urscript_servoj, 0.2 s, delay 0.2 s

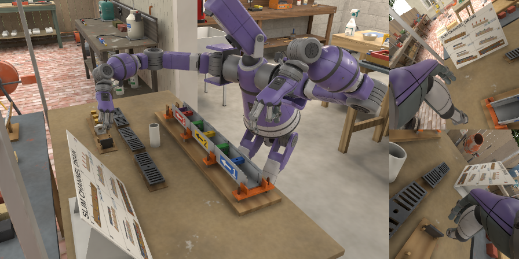R joints 124 62 -95 70 121 -61 -73, 607 -354 118, 24 -9 -97, 36 93 0, 18, tips 15 30 124, 24 63 125, 6 63 125, -10 40 66. L joints 149 74 -83 106 93 -88 24, 477 324 318, 0 0 -100, -98 17 0, 78, tips 15 0 124, 24 -93 125, 6 -93 125, -10 -40 66. Torso joints 395. Base. Camera 1193 735 728, -63 -61 -47, -69 72 0
servoj([2.1598, 1.0734, -1.6575, 1.2273, 2.1113, -1.0716, -1.2693]) # right
rq_move(207) # right
set_thumb([0.015, 0.030, 0.124]) # right
set_index([0.024, 0.063, 0.125]) # right
set_middle([0.006, 0.063, 0.125]) # right
set_ring([-0.010, 0.040, 0.066]) # right
servoj([2.5963, 1.2898, -1.4565, 1.8509, 1.6276, -1.5274, 0.4177]) # left
rq_move(48) # left
set_thumb([0.015, 0.000, 0.124]) # left
set_index([0.024, -0.093, 0.125]) # left
set_middle([0.006, -0.093, 0.125]) # left
set_ring([-0.010, -0.040, 0.066]) # left
set_torso([0.395])
set_base([0.000, 0.000, 0.0000])

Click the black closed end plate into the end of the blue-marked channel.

servoj([2.1239, 1.0761, -1.6495, 1.2225, 2.1090, -1.0375, -1.3021]) # right
set_ring([-0.010, 0.040, 0.067]) # right
rq_move(46) # left
set_index([0.024, -0.094, 0.125]) # left
set_middle([0.006, -0.094, 0.125]) # left
set_ring([-0.010, -0.041, 0.066]) # left
